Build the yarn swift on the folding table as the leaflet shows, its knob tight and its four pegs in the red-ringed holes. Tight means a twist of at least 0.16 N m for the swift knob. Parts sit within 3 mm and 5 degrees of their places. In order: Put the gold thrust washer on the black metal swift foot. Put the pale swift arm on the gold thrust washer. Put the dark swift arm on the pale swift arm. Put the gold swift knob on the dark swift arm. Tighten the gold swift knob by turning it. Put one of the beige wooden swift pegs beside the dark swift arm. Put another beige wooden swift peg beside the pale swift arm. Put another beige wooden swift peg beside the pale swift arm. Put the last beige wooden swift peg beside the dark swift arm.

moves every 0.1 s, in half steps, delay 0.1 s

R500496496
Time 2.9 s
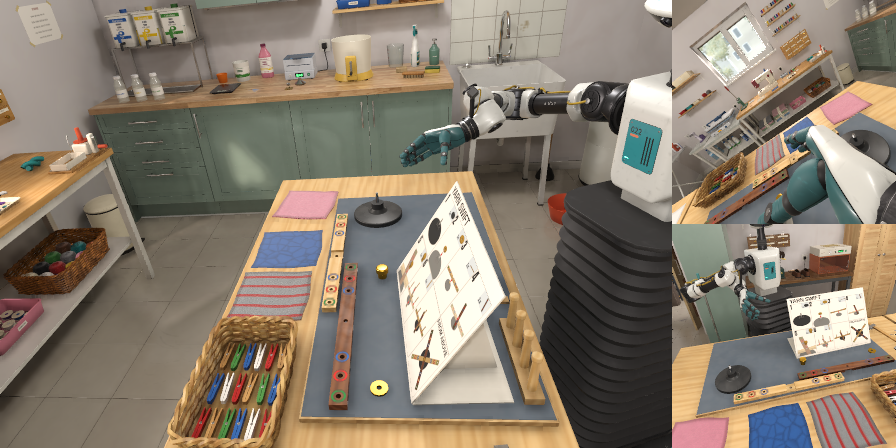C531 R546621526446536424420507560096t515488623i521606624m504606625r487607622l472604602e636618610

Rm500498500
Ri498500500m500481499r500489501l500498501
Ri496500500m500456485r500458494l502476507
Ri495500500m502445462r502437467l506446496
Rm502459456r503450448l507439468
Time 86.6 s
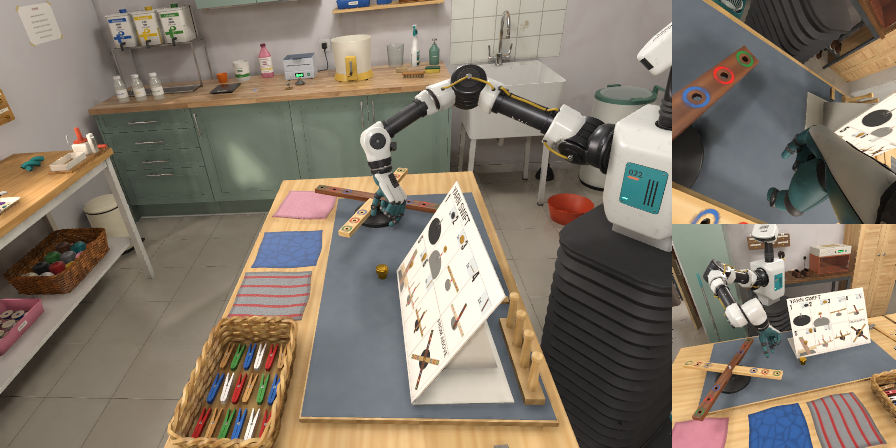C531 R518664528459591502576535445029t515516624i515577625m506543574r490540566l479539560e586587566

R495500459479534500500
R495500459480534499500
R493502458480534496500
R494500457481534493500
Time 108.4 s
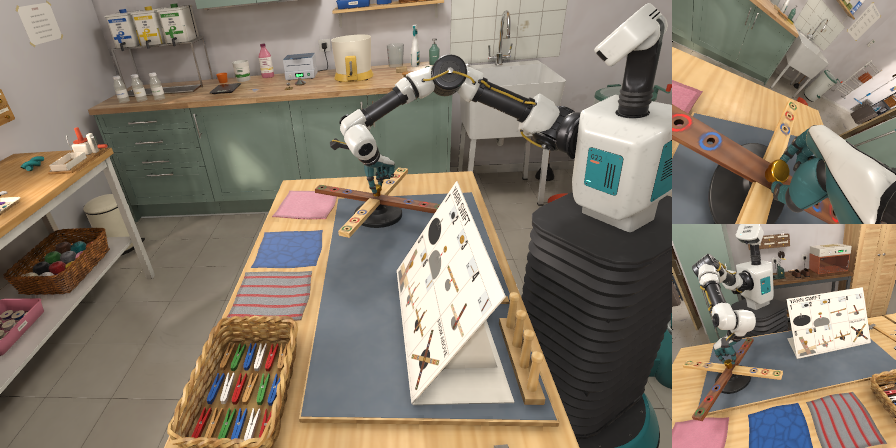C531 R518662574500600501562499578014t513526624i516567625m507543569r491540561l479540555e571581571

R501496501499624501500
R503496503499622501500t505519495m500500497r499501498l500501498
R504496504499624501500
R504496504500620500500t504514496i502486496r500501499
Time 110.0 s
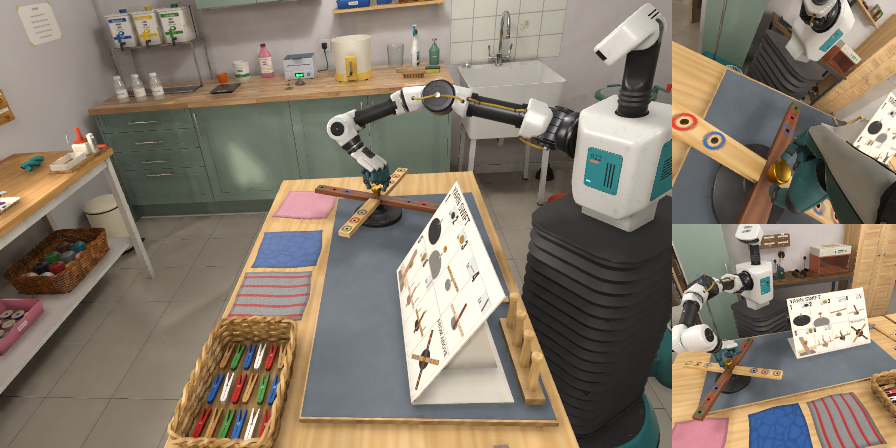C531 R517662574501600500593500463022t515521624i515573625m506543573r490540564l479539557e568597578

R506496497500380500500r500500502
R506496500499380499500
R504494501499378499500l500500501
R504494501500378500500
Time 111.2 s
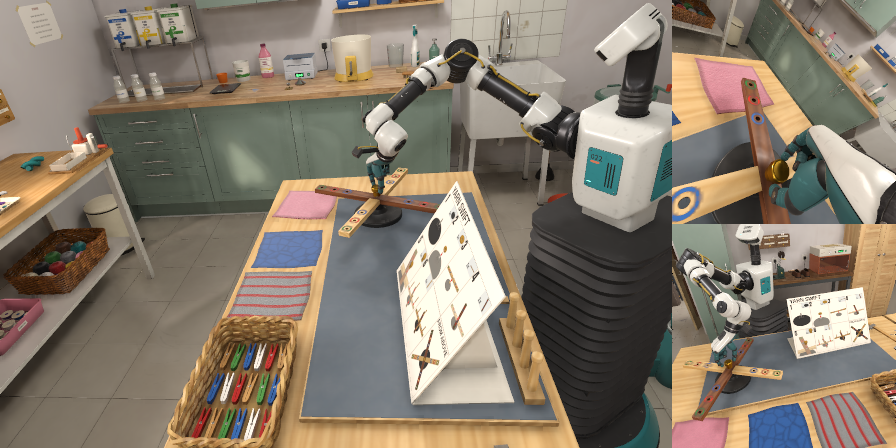C531 R518662575502600500454501589020t515523624i515571625m506543574r490540566l478539560e587576594

R500496497501508501500t500503500i500496500
R500496497501558501500i499500500
R501496496501596501500i500496499
R500498497501614501500t501510498i501489497m500500498r500501498l501501498
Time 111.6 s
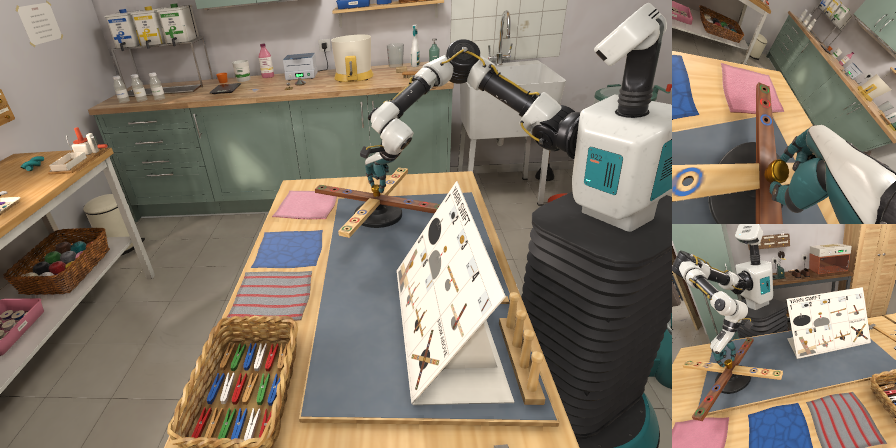C531 R518662575501600500457501590017t514524624i515569625m506543574r490540566l478539560e586575591

R501498499501622499500t502517496i502482495m500500497r500500497
R503498500500622500500t503518495i502482495m500500497r500500497l501500497
R503496500500622500500t504519495i503482495m500500497r500500497l501500497
R503496500501622501500i503482495m500500497r500500497
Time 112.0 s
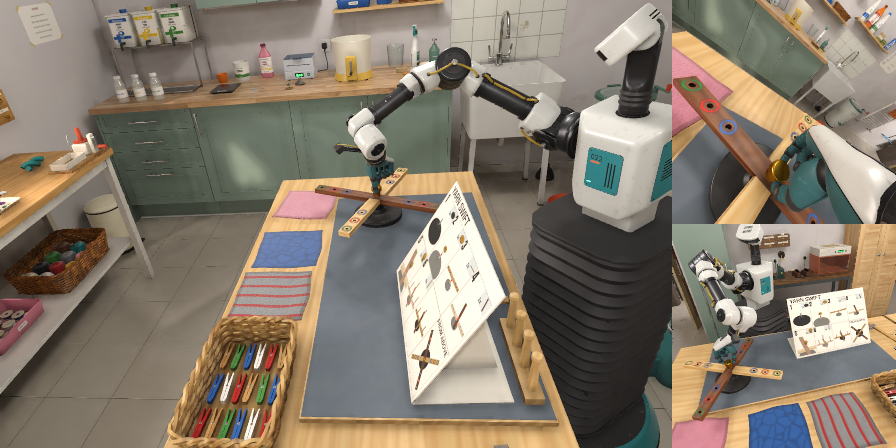C531 R518662574501600500535499594014t513526624i515567625m506543571r490540563l479540558e574577574

R503498500501622501500m500500497r500500497l500500498
R504498501500622500500m500500497r500500497l500500498
R504498501499622501500
R504498501500622500500m500500497r500501497l500501498
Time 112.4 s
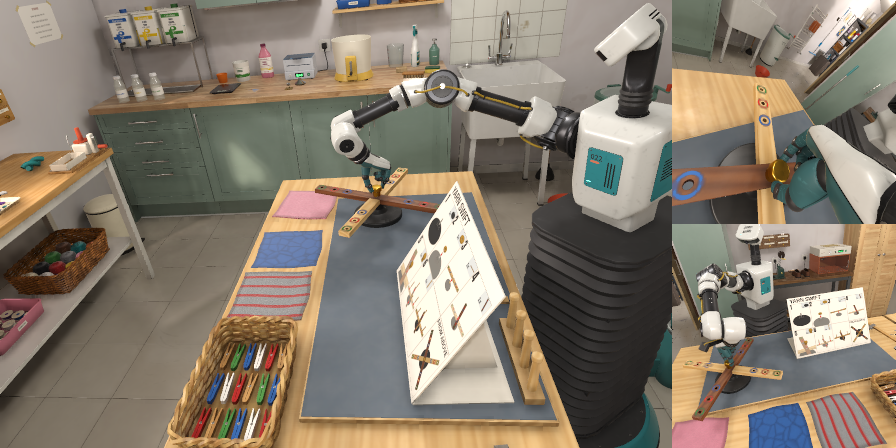C531 R518662574501600501593499537014t514526624i516567625m506543568r490540560l479539554e568590571

R506498503501622501500
R506498503500610500500t502510498i501491498m500500499r500500499l500500499
R506496503499588501500t500501500i501500500m500500502r500499501l500499501
Rt500498500i500502500m500500502
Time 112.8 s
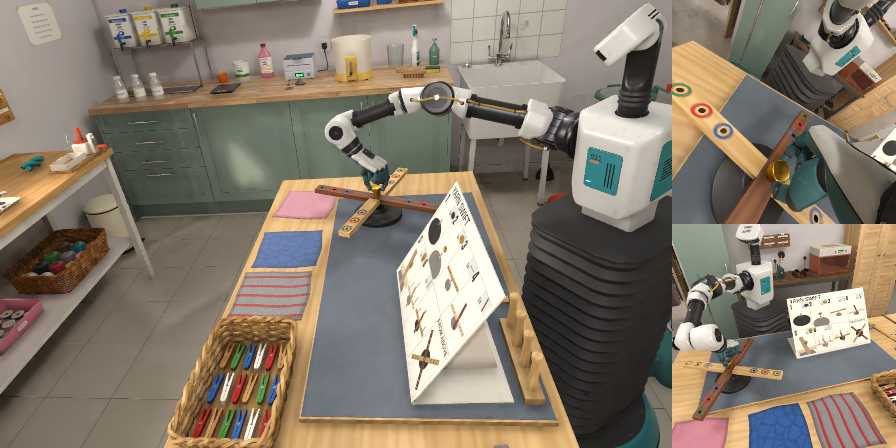C531 R517662574501600501591500459014t513526624i516567625m506543565r490541557l479540552e568597579

R507498501499494501500t501496500i500504500r500500501
R506498500500444500500
R503498497500406500500
R504496496500386500500t501498500m500500503r500500502l500500502
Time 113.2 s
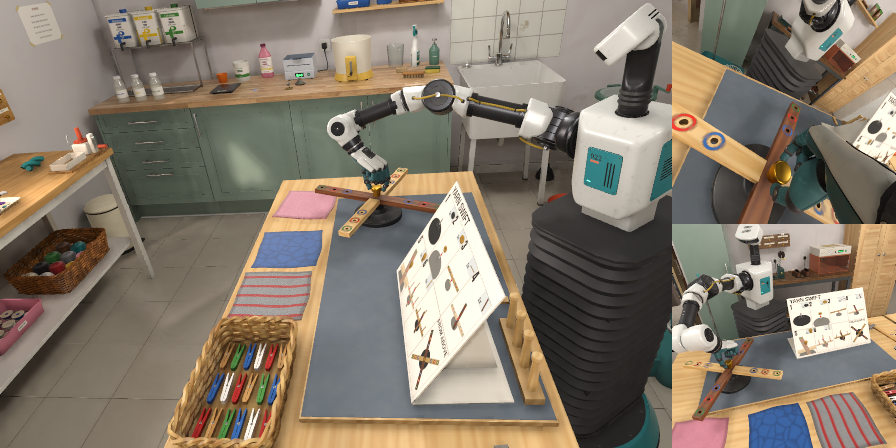C531 R518663575501600500589500455020t513522624i516571625m506543567r491540559l478539554e569597581

R506496497499380499500i499501500m500500505r500500504l501499502
R506494500499378499500m500500506r500499504l501499503
R506494503499378499500
R504494501500376500500r499500502l500500502
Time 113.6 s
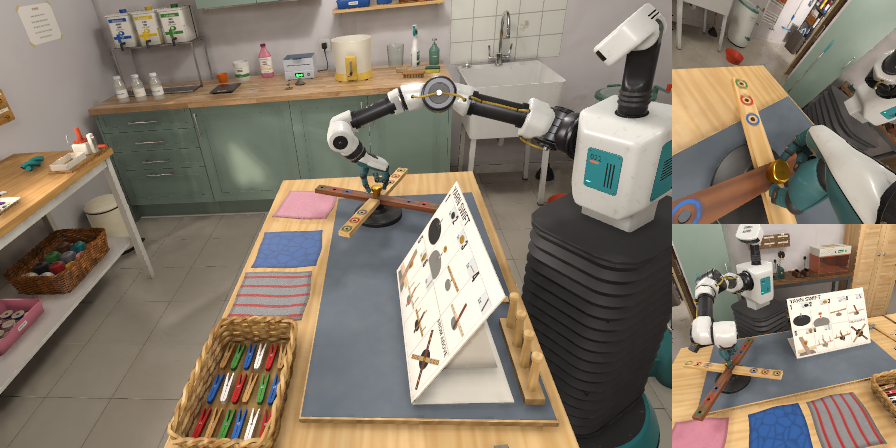C531 R518663574501600500595499531022t514521624i516573625m506543571r491540562l479538556e567591572

R503494500500374500500m500500501
R503494500500376500500t501500500r500500502l500500502
R503496500500376500500r500500502
R504496499500378500500
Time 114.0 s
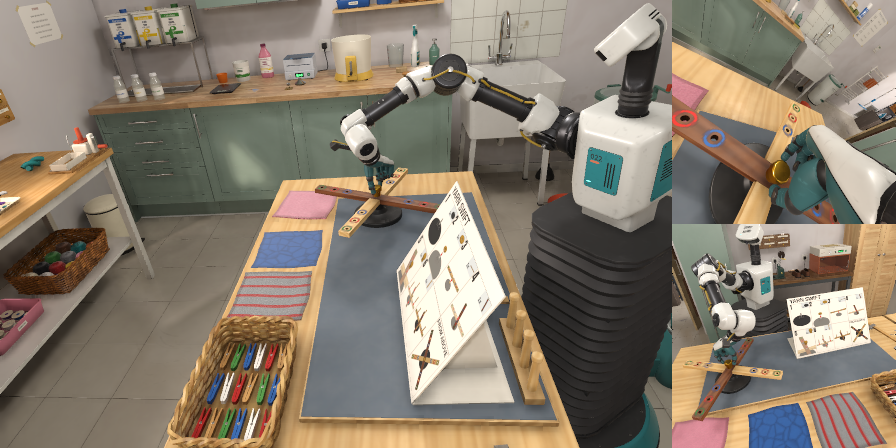C531 R518663574501600500540500592022t515521624i515573625m506543573r490540564l479538558e574578574

R503496497499380501500r500501501l500501501
R503496497499392501500t500504500i500496500
R503496497500414500500
Rt500504500i500496500
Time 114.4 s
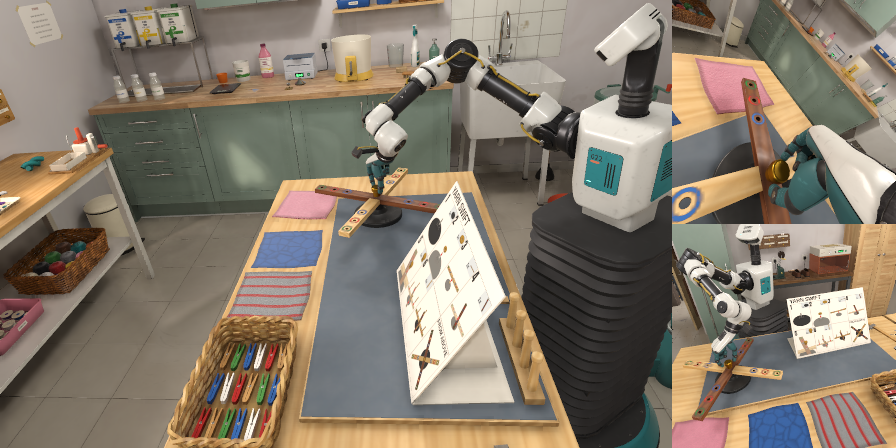C531 R518663574501600500461501592021t515521624i515572625m506543574r490540566l479539560e585575590

R501496499500508500500t500504500i500495500
R501496499501558501500i499500500
R500496497501594501500t500502500i500497500
R500498497503614500500t502510498i501490498m500501499r500500498l500500498
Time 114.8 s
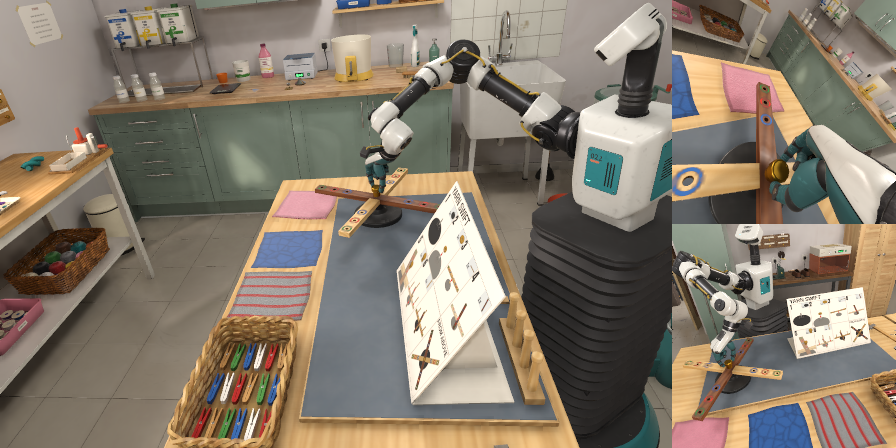C531 R518662575501600500457501590016t514525624i515569626m506543574r490540566l479539560e586575591

R501498499500622500500t503517495i503482495m500500497r500500497l501500497
R503498500500624500500t503519494i502481494m500500497
R503498500501624501500t503520494i502480493m500500497r500500497l501501497
R503496500501624501500t504521494i502481494m500500497r500500497
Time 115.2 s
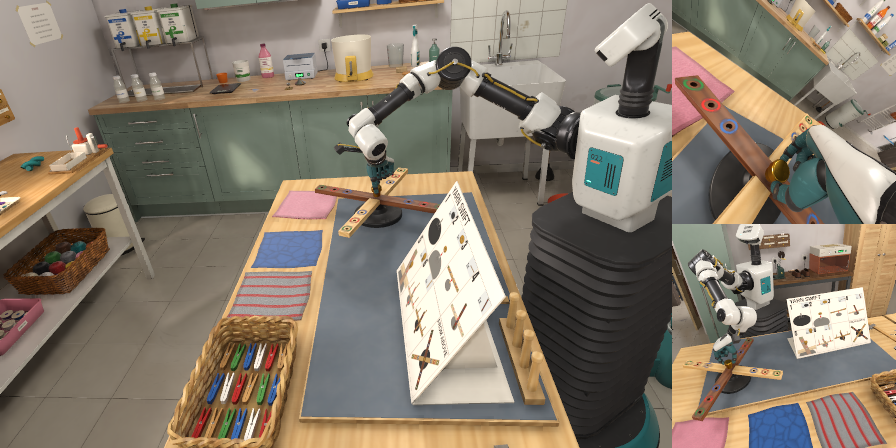C531 R518663574501600500544499590014t514526624i515567625m506543571r490540563l479539557e572580572

R503496500500624500500m500500497l500500498
R503496500500624500500m500500497r500500497l500500498
R503496500501622501500
R504496501501624501500m500500497r500501497l500501498
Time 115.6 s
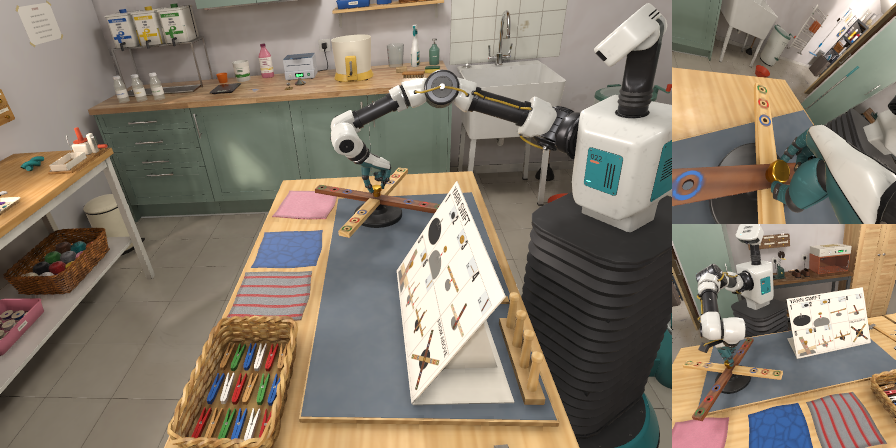C531 R518663574501600500593499537014t514526624i515567625m506543567r490540560l479540554e568590571

R504496501500624503500
R506496503499610501500t502510498i501490498m500500499r500500499
R506496503499588501500t500501500i500499500m500500502r500499501l500499501
Rt500498500i500502500m500500502
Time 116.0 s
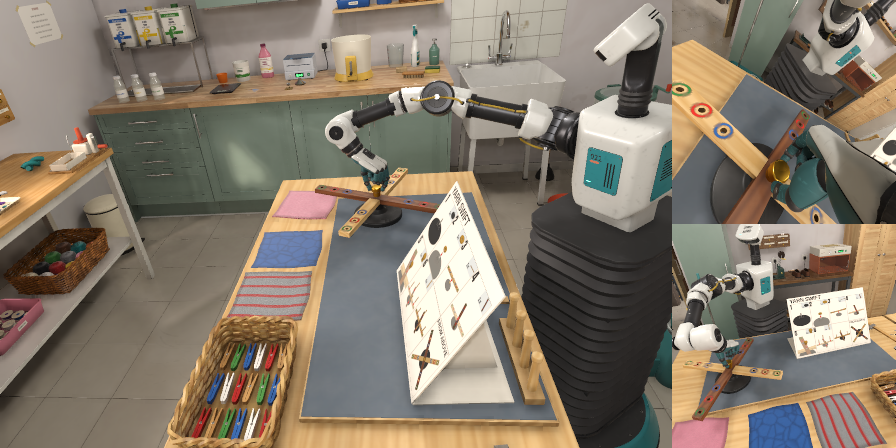C531 R517663574500600501591500459015t514526624i515567625m506543565r491541558l479541552e569597580

R506496500500496500500t501496500i500504500r500500501
R504498499500444500500
R503498497500406500500
R504496496499386499500i500501500m500500504r500500502l500500502
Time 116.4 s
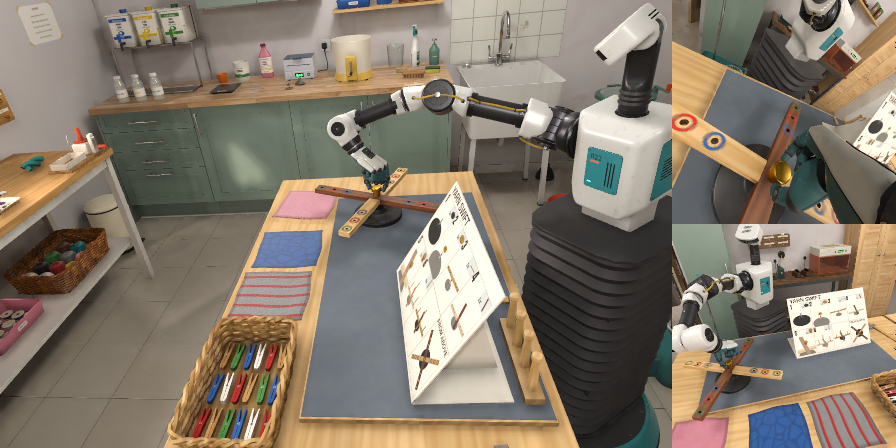C531 R518663575500600501589500455020t514522624i515571625m506543567r491540559l478540554e569597581

R506494497499380499500t501499500i500501500m500500505
R506494500499378499500m500500506
R504494501500378500500m500500502r500500502l500500502
R504494501500376500500m500500502
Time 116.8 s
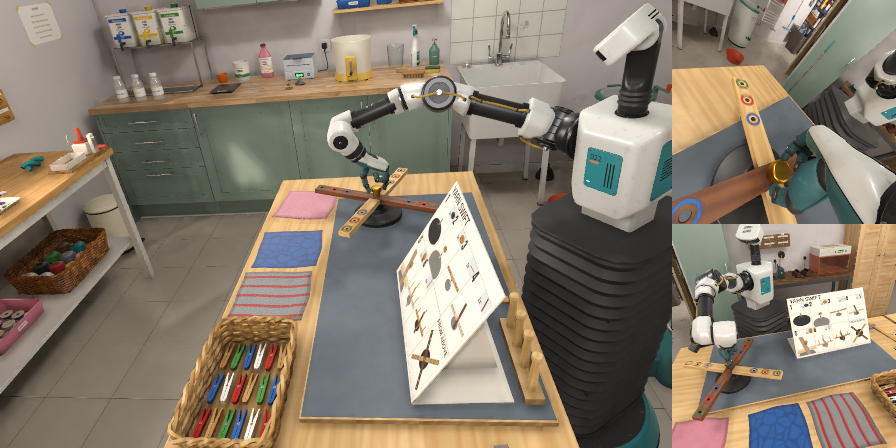C531 R518663574501600500591500541022t514521624i515573626m506543572r491540561l478540555e569587571

R504494499500376500500m500500502r500500502
R504494499500378500500r499500502l500500502
R503496500500378500500
R503496500500380500500r500500502
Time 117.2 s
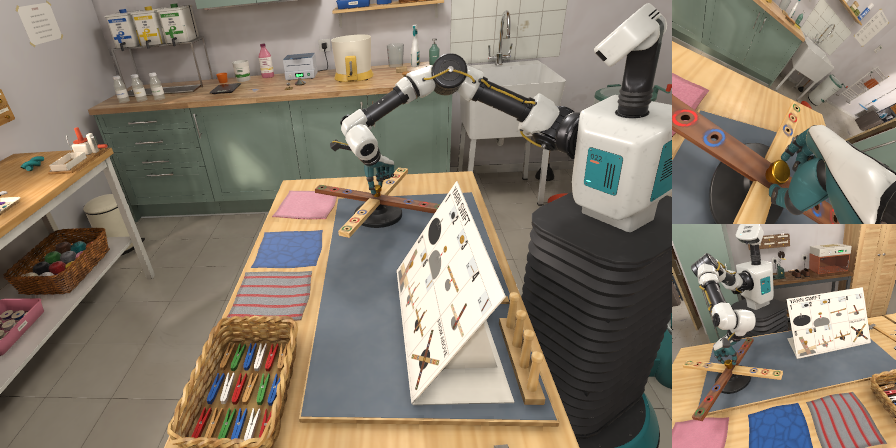C531 R518663574501600500540500592022t514521624i515573626m506543574r490540563l478540557e574578574

R503496497500380500500r500500502l501500501
R503496497500392500500t500504500i500494500
R503496497500414500500
R501496499500444500500i500494500
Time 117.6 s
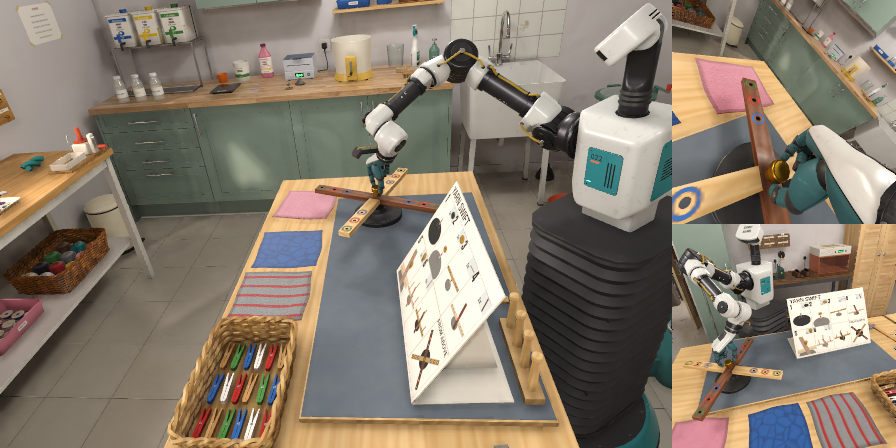C531 R518663574502600500454501589019t515523624i515570626m506543574r490540566l479540559e587576594

Rt500503501i500499500
R503496497500492500500t500500501
Rt501506499i501491498m500501499r500500499
Rt501513496i502482495m500500497r500500497l500500498
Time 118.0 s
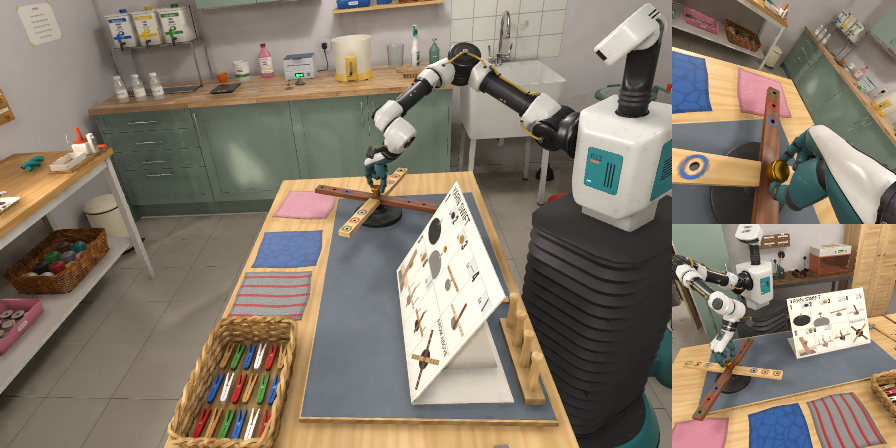C531 R518662574502600500439501579017t515524625i515570626m506543574r490540566l479540559e589579598

R503498500500506500500t502519494i504477493
R503498500500524500500m500500497r500500497l501500497
R503496497501548501500t502519494m500500497r500500497
R503496497501582501500i502479493m500500497l501501498
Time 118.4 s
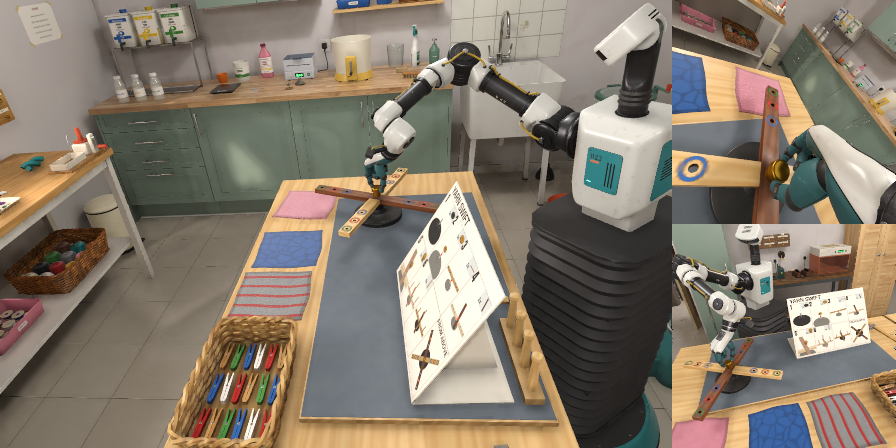C531 R518663575502600500443501582014t515526624i516567625m507543571r490540563l479540557e588578596

R501496499501606501500m500500497r500500497l500500498
R501496499503620500500m500500497l500500498
R501496499503620500500m500500497r500501497l500500498
R503496500501622501500
